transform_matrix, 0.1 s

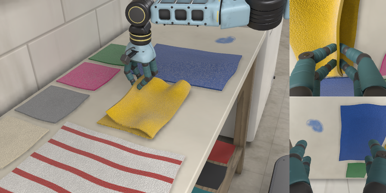R 507 16 279, 0 0 -100, 0 100 0, 112, tips 19 -66 131, 19 66 131, -19 66 131, -19 -66 131. L 613 462 71, 10 -3 -99, 99 -7 10, 0, tips 19 5 132, 19 -8 130, -19 -8 131, -19 7 132. Camera 192 1217 536, 41 -75 -51, -89 -44 -6
right matrix: -1.000 0.000 -0.002 0.507 0.000 1.000 -0.002 0.016 0.002 -0.002 -1.000 0.279; gripper: 0.112; thumb: 0.019 -0.066 0.131; index: 0.019 0.066 0.131; middle: -0.019 0.066 0.131; ring: -0.019 -0.066 0.131
left matrix: 0.070 0.993 0.096 0.613 0.997 -0.067 -0.029 0.462 -0.023 0.098 -0.995 0.071; gripper: 0.000; thumb: 0.019 0.005 0.132; index: 0.019 -0.008 0.130; middle: -0.019 -0.008 0.131; ring: -0.019 0.007 0.132

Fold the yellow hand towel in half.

right matrix: -1.000 -0.001 -0.001 0.507 -0.001 1.000 -0.002 0.016 0.001 -0.002 -1.000 0.280
left matrix: 0.071 0.975 0.209 0.634 0.997 -0.070 -0.011 0.465 0.004 0.209 -0.978 0.037; thumb: 0.019 -0.029 0.106; index: 0.019 0.034 0.093; middle: -0.019 0.035 0.092; ring: -0.019 -0.038 0.089
